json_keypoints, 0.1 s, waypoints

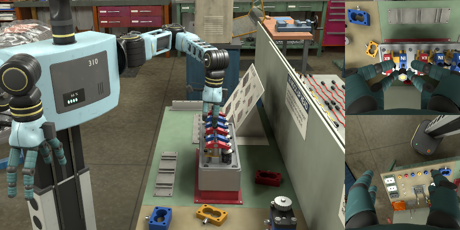R 330 -290 399, 0 0 -100, -44 90 0, 112, tips 19 -66 131, 19 66 131, -19 66 131, -19 -66 131. L 289 383 270, -7 -5 -100, -58 81 0, 26, tips 19 21 109, 19 -21 109, -19 -14 132, -19 14 132. Base. Camera 1007 -632 831, -60 69 -40, 76 65 -2
{"right": {"points": [330.6, -290.1, 518.9, 359.4, -349.1, 398.8, 301.2, -230.9, 399.0], "thumb": [18.6, -65.9, 131.1], "index": [18.6, 65.7, 131.2], "middle": [-18.6, 65.7, 131.2], "ring": [-18.6, -65.7, 131.2]}, "left": {"points": [297.9, 389.4, 389.5, 275.9, 401.7, 270.0, 302.6, 364.2, 270.0], "thumb": [18.6, 21.3, 109.4], "index": [18.6, -21.0, 109.2], "middle": [-18.6, -13.5, 131.7], "ring": [-18.6, 14.4, 132.1]}, "base": [0.0, 0.0, 0.000]}

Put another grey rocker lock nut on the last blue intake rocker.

{"right": {"points": [330.5, -290.5, 518.9, 358.7, -349.8, 398.8, 301.8, -231.1, 399.0], "thumb": [18.6, -65.8, 131.2]}, "left": {"points": [301.7, 391.8, 369.5, 279.0, 404.6, 250.1, 305.5, 366.6, 249.9], "thumb": [18.6, 21.4, 109.5], "index": [18.6, -20.4, 109.1], "middle": [-18.6, 1.7, 125.1], "ring": [-18.6, 0.3, 126.2]}, "base": [-0.1, 0.2, 0.000]}
